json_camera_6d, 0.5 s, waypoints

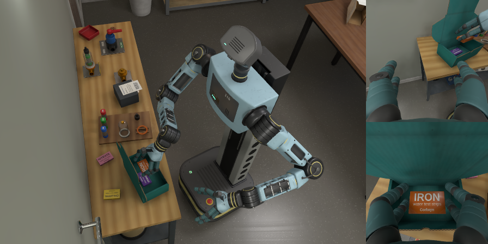R -185 204 1485, -59 68 43, -50 -73 48, 69, tips 19 -43 131, 19 43 131, -19 44 131, -19 -43 132. L 67 350 1359, -91 24 33, 0 -82 57, 112, tips 19 66 131, 19 -66 131, -19 -66 131, -19 66 131. Base. Camera 1470, 5 -57 -82
{"right": {"position": [-0.185, 0.204, 1.485], "rotation": [-0.635, -0.070, -0.770, -0.496, -0.727, 0.475], "gripper": 0.069, "thumb": [0.019, -0.043, 0.131], "index": [0.019, 0.043, 0.131], "middle": [-0.019, 0.044, 0.131], "ring": [-0.019, -0.043, 0.132]}, "left": {"position": [0.067, 0.350, 1.359], "rotation": [-0.407, -0.521, -0.750, -0.004, -0.820, 0.572], "gripper": 0.112, "thumb": [0.019, 0.066, 0.131], "index": [0.019, -0.066, 0.131], "middle": [-0.019, -0.066, 0.131], "ring": [-0.019, 0.066, 0.131]}, "base": [0.000, 0.000, 0.000]}

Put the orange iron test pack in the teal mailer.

{"right": {"position": [-0.183, 0.208, 1.484], "rotation": [-0.633, -0.072, -0.771, -0.501, -0.721, 0.478], "gripper": 0.069, "thumb": [0.019, -0.043, 0.131], "index": [0.019, 0.043, 0.131], "middle": [-0.019, 0.035, 0.131], "ring": [-0.019, -0.035, 0.131]}, "left": {"position": [0.067, 0.349, 1.359], "rotation": [-0.407, -0.522, -0.749, -0.003, -0.819, 0.573], "gripper": 0.112, "thumb": [0.019, 0.066, 0.131], "index": [0.019, -0.066, 0.131], "middle": [-0.019, -0.066, 0.131], "ring": [-0.019, 0.066, 0.131]}, "base": [0.000, 0.000, 0.000]}
